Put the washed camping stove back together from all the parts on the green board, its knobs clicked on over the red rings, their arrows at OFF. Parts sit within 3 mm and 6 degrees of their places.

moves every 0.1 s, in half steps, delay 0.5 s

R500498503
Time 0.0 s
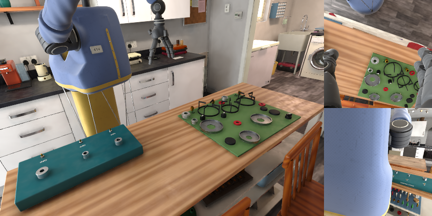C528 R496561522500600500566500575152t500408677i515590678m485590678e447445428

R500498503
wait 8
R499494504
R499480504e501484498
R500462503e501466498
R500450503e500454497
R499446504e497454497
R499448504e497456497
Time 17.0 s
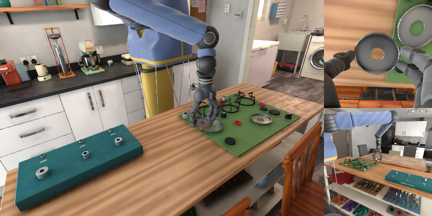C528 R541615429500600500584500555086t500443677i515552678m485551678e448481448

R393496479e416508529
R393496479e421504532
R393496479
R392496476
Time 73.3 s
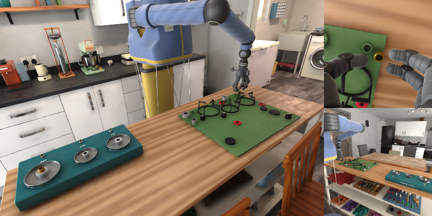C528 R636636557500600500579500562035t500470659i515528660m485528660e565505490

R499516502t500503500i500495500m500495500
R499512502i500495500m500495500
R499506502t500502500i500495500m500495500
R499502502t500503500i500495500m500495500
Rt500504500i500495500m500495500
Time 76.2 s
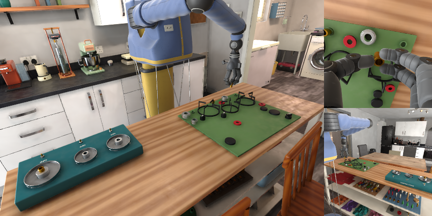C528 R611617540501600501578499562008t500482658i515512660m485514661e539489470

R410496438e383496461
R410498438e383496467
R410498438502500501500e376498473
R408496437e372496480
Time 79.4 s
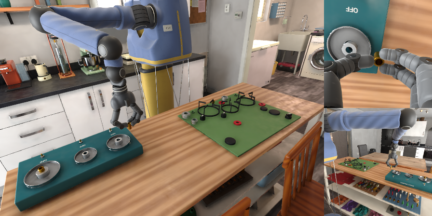C528 R453617427505600504578494562008t500482658i515511660m485514660e365499484

R413504440
R427510448
R447514462
R472516480
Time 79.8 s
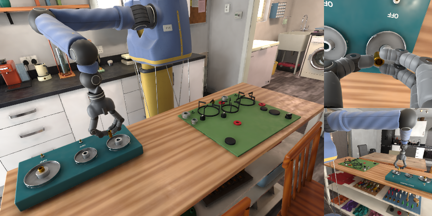C528 R433617412506600505578492562008t500482658i515511660m485514660e361501488

R492516494
R501508503t500505498
Rt500504499i500496498m500492495
R501496503
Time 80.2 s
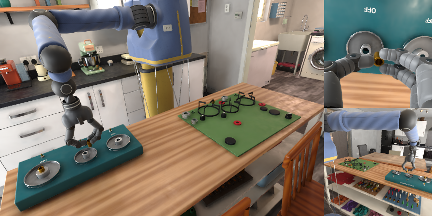C528 R415619399506600505578492562008t500482658i515511660m485514660e361502488

hold
hold
hold
R503496504
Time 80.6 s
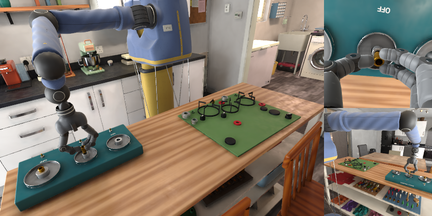C528 R411623396505600505578493562008t500482658i515511660m485514660e362503487

R505494504
hold
hold
hold
hold
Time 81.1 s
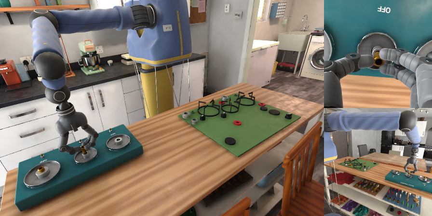C528 R411623396505600504578494562008t500482659i515511660m485514660e362503487

R501498503
R501500503
R500504504
R500506504
R500508504
R501508503
R501506503
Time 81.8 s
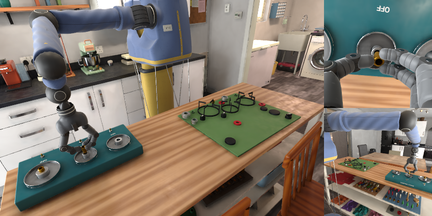C528 R411623396505600504578494562008t500482659i515511660m485514660e362503486

R501506503
R501508503
R501508503
R501504503
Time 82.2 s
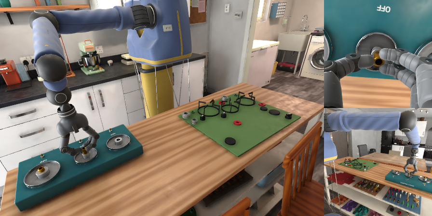C528 R411625396505600504578494562008t500482659i515511660m485514660e362503486

R503500504
R501496503t500505498m500491495
hold
hold
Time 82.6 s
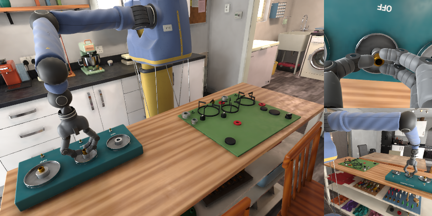C528 R411628396505600504578493562008t500482659i515511660m485514660e363503486

hold
hold
hold
Rt500503499i500498499m500496497
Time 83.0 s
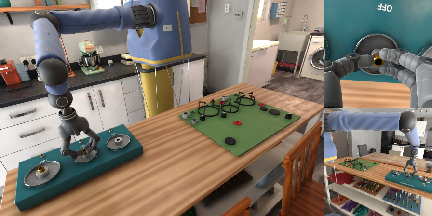C528 R411629396505600504578493562008t500482659i515511660m485513660e363504485

R503494504t500499500i500499500m500499500
R503492504t500498500i500502500m500502500
R503488504t500497500i500503500m500503500
R503476504497500501500t500497500i500505500m500504500
R509464509496500503500t500493500i500511500m500509500
R531462528496500505500t500491500i500514500m500511500
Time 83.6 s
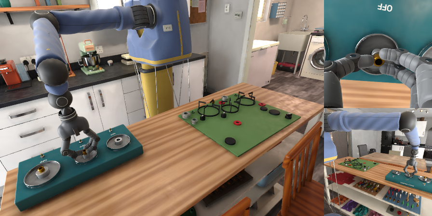C528 R411629396505600504578493562008t500482659i515511660m485514660e363504486

R555466548497502505500t500494500i500511500m500509500
R576474560497500505500
R588482567498500504500
R591490569499502502500m500501500
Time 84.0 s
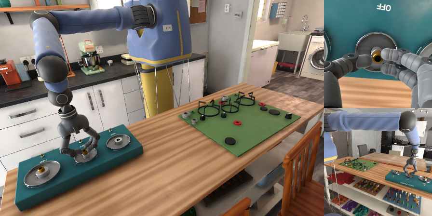C528 R412625396504600503578495562016t500478659i515515660m485517660e362504486

R589492570e515492487
R589494570e520488481
R589496570e524490478
R587498569501502498500e524492478
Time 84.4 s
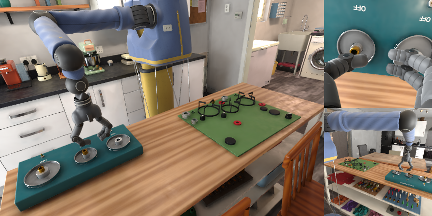C528 R424619406500600500579500562034t500471659i515527660m485527660e360503489

R589498570
R589496570
R589496570503502499500
R590498568e547488460
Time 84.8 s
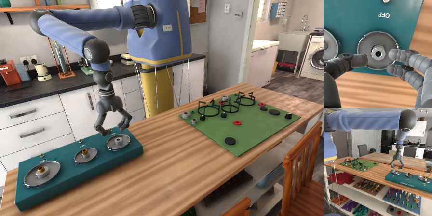C528 R443618421499600499579501561035t500471659i515528660m485527660e362502487

R590498568e552488460
R589496570e559488459
R587496569500502500500e564490457
R588494567e569488455
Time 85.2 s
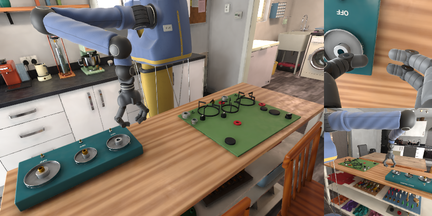C528 R462618435500600499580501560035t500471659i515528660m485528660e368500481

R590498568e574492455
R590498568501502498500e578494457
R589496570e581492458
R587496569e587494461
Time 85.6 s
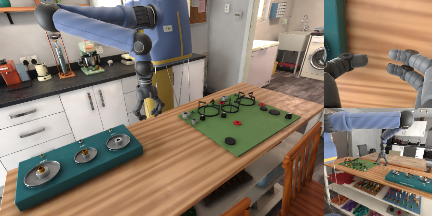C528 R483618451499600499581501559035t500471659i515528660m485528660e384496469

R589498570e593496462
R589498570501502498500e600496465
R590496568
R588496567
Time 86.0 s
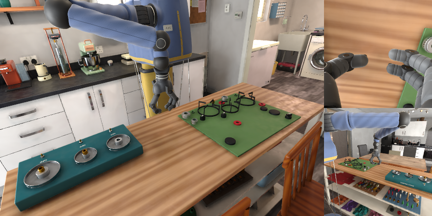C528 R499619464499600499582501558035t500471659i515528660m485528660e398494461

R587498569
R589496570500502500500e617502482
R589496570e619500487
R589498570e618500493
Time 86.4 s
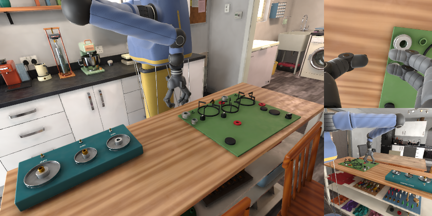C528 R518619478500600499582500557035t500471659i515528660m485528660e420492452

R587500569501502498500e613508500
R588502567e613508504
R588504567
R588508567
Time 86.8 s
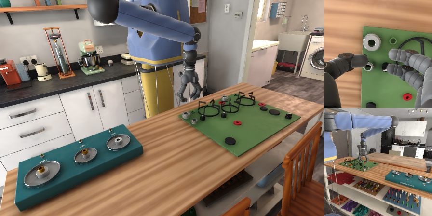C528 R540618494500600499583501556035t500471659i515528660m485528660e454492446

R585520568500502500500
R582530565e604530522
R573542561e593536523
R551550542e564544519
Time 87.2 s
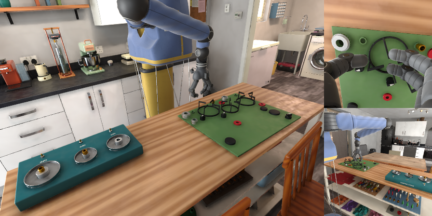C528 R556619507500600500583500555035t500471659i515528660m485528660e475493446

R528550524
R510542511
R503524503
R501512503
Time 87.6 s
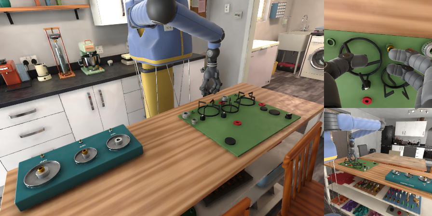C528 R574625521499600500584501555035t500471659i515528660m485528660e501497451

R501502503
R501498503
hold
hold
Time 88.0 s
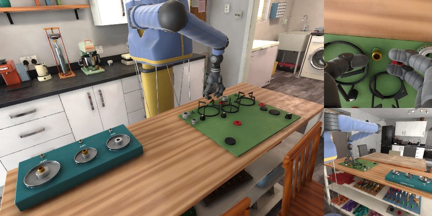C528 R580634525500600500584500554035t500471659i515528660m485528660e511506454

hold
R499498502
hold
hold
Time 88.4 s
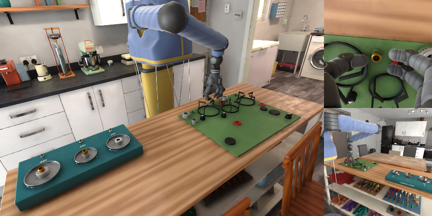C528 R580636525500600500584500555035t500471659i515528660m485528660e512507454

hold
R498506499t500506500i500495500m500495500
R498512495
R498518495i500495500m500495500
R498520499t500503500i500495500m500495500
R499516502i500495500m500495500
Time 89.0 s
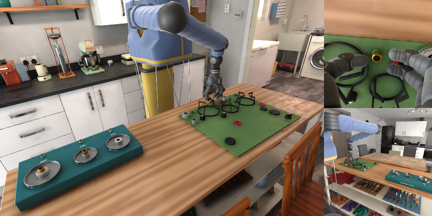C528 R580636525500600500584500555035t500471659i515528660m485528660e511507454

R501508503t500502500i500495500m500495500
Rt500503500i500495500m500495500
Rt500504500i500495500m500495500
Rt500504500i500495500m500495500
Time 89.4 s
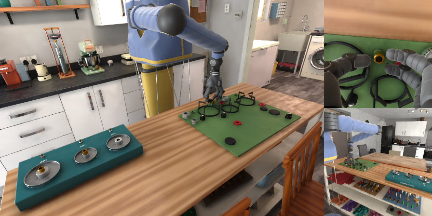C528 R579639524500600500584500555024t500476659i515523660m485523660e510509454

Rt500504500i500495500m500495500
Rt500499499i500495500m500500499
Rt500502498i500499499m500497498
Rt500506496i500497497m500495496
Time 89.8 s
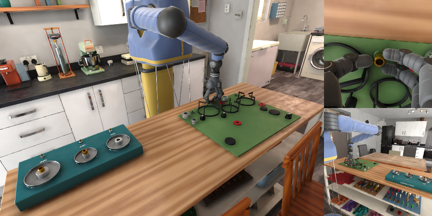C528 R579641524500600500584500555015t500479659i515517660m485517660e510511454

Rm500495497
Rt500506497i500496498m500494497
R500496504m500493497
R500490504t500505498
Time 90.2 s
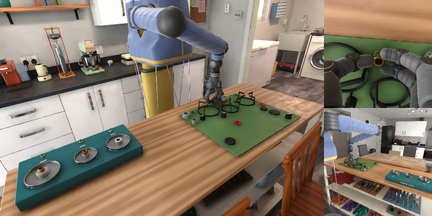C528 R579641524500600500584500555011t500480659i515513661m485515661e510511454

R501476503e498480499
R499460502
R492436498
R485418491
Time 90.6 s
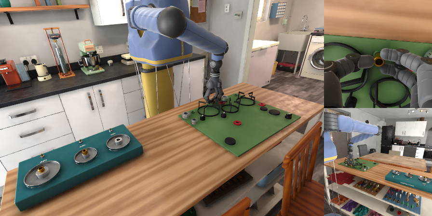C528 R579641524500600500584500555009t500482658i515513660m485515660e510511454

R464418472501500498500t500505498i500496498e433440482
R442430458t500506497i500495497m500493496e404444475
R422450444t500507497m500492496e382464474
R417470437502500501500i500494497e372480476
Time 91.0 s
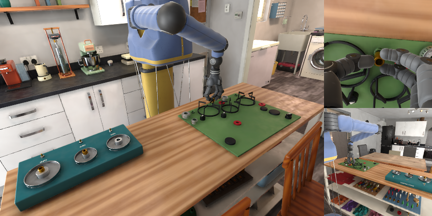C528 R579635524500600500584500555008t500483658i515513660m485514660e510508454

R413490435t500507497m500491495e368492480
R413494435e365498486
R413498435500500500500t500506498m500492496e362504493
R413496435t500504498i500496498m500493496e363498500
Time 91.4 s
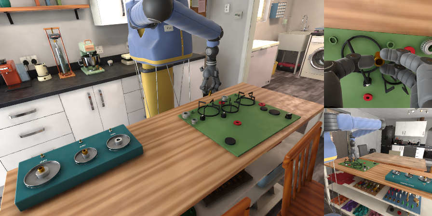C528 R569619516502600500584499555008t500483658i515513660m485514660e497495450

R413498435500500500500e364500507
R413498435e363504514
R411498434500502500500t500505499e366504522
R411498434e368502527
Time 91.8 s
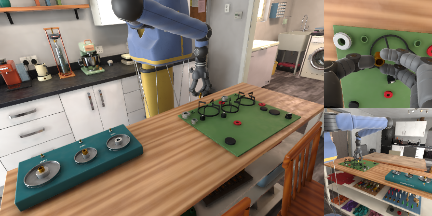C528 R551617502502600501584498555008t500483658i515513660m485514661e469492446

R413496435500500500500
R412498437
R413498435500500500500t500505498i500495498m500492496
R414498434t500506497i500494497e389508545
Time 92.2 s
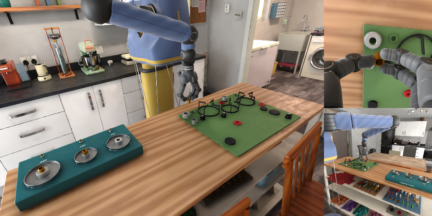C528 R532617487503600502584497555008t500483658i515513660m485514661e440492447

R413496435500500500500t500504498i500495498e398508548
R413496435e405512548
R413498435500500500500e415514549
R411498434t500505498e420510549
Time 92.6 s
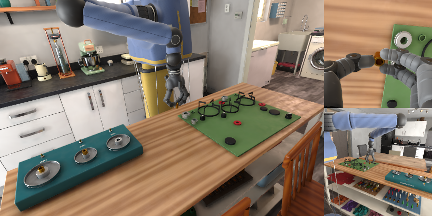C528 R513617472503600502584496555008t500483658i515513660m485514661e413494454

R411496434
R413496435
R413498435500500500500t500506498i500495497m500492495
R413496435t500507498i500494497m500491495
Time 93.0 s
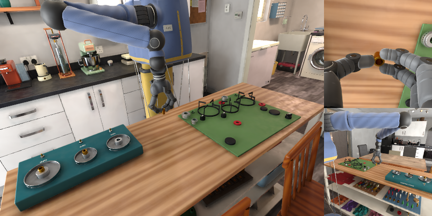C528 R494617458504600503584495555008t500482658i515512660m485514661e391496464

R413498435t500506498i500495497m500492495
R413498435t500507497i500494496m500491494e463506531
R413500435498500499500t500506498i500495497m500492495e472504527
R417504437i500494496m500491494
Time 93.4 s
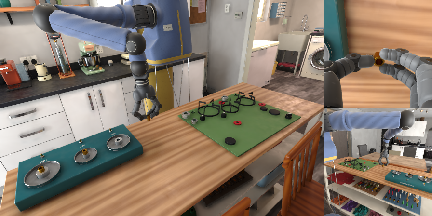C528 R475617443505600504583494555008t500482658i515512660m485514661e376498474

R431512448i500495497m500491495
R449520463i500494496m500491494
R474520481t500507497
R493518497
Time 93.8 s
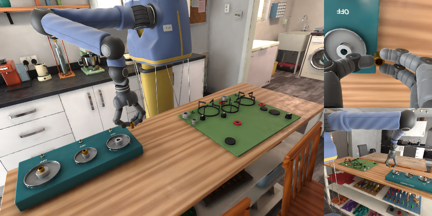C528 R456617428506600504583493555008t500483658i515512660m485514661e366501482

R503508504t500505498i500495497m500491495
Rt500504499i500496498m500492496
Rm500492495
hold
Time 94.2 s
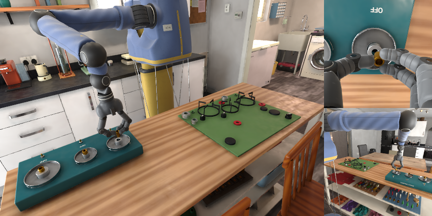C528 R442621417506600504583492555008t500483658i515512660m485514661e363503486

hold
hold
hold
hold
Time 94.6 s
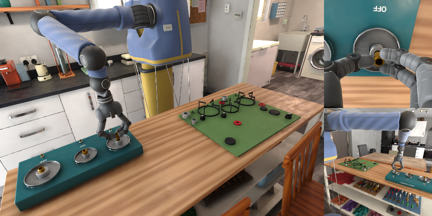C528 R442623417506600504583493555008t500482659i515512660m485514661e363503486

hold
R503496504
R503498504
R503500504
R501504503
R501508503
R501508503
R501508503
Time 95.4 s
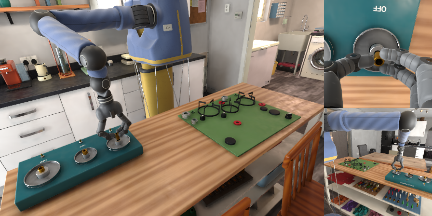C528 R442623417506600503583493555008t500482659i515512660m485514661e363503486

R501508503
R499508502
R498508504
R500506504
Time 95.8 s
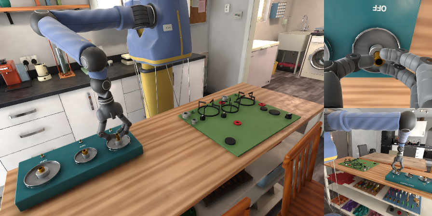C528 R442625417506600504583493555008t500482659i515512660m485514661e363503485

R501504503t500506497i500496497
R499496502t500507497i500495497m500492495
hold
hold
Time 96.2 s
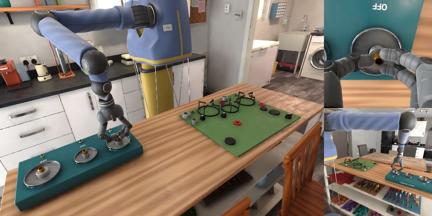C528 R443627417506600504583493555008t500482659i515512660m485513660e364504485

hold
hold
R501496503
Rt500503499i500498499m500496498
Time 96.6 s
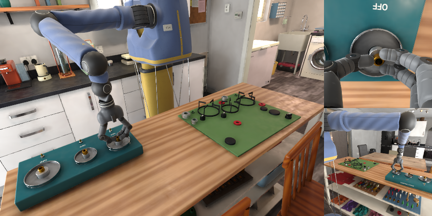C528 R442628417506600504583493555008t500482659i515512659m485513660e364504485

R501494503t500500499i500499500m500499500
R501492503t500498500i500502500m500502500
R501492503t500497500i500503500m500503500
R503484504499500502500t500496500i500504500m500504500
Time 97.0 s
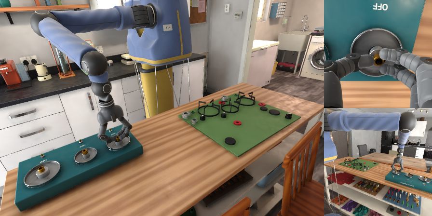C528 R442628417506600504583493555008t500482659i515512659m485513660e364504485

R505472504498500504500t500493500i500510500m500508500
R520462514497502505500t500490500i500514500m500513500
R546462528497504505500t500493500
R572468540497508505500i500507501
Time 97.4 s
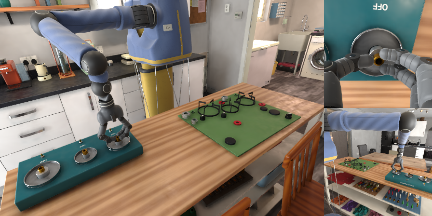C528 R442628417506600504583493555010t500481659i515512659m485514660e364504485

R587478549497514505500
R595486553497522505500e551484457
R595492553499526502500i500501500e553486458
R596492554500526500500e552490460
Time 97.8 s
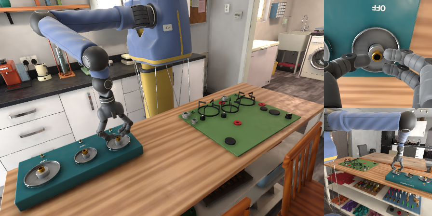C528 R444623418504600502584495554026t500473659i515521659m485522660e364503485

R594494555500526500500e554492459
R595494553500526500500e560490457
R595498553501526498500e566494458
R596500555503526499500t500500499e570500458
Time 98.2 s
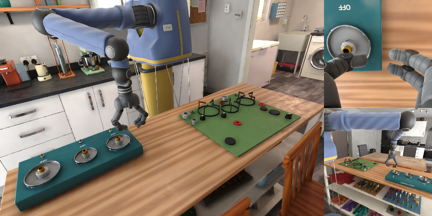C528 R461619427500600500589500545036t500470659i515528660m485529660e371501478

R596494554501526498500e574498459
R596496555501526498500e578500461
R594500555501528498500e581500463
R595502553500528500500
